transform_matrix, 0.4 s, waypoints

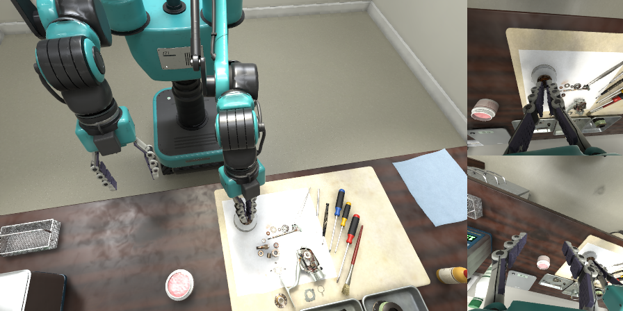R 709 -125 944, 25 3 -97, -16 99 -1, 76. L 804 114 856, 31 8 -95, -25 97 0, 7. Camera 960 29 1436, -48 13 -87, 18 98 4
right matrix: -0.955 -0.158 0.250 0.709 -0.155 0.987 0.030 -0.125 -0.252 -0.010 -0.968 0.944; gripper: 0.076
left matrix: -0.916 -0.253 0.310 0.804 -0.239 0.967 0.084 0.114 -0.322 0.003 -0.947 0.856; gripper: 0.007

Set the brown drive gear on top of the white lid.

right matrix: -0.955 -0.158 0.250 0.709 -0.155 0.987 0.030 -0.125 -0.252 -0.011 -0.968 0.944
left matrix: -0.916 -0.253 0.311 0.804 -0.239 0.967 0.084 0.114 -0.322 0.002 -0.947 0.856; gripper: 0.039
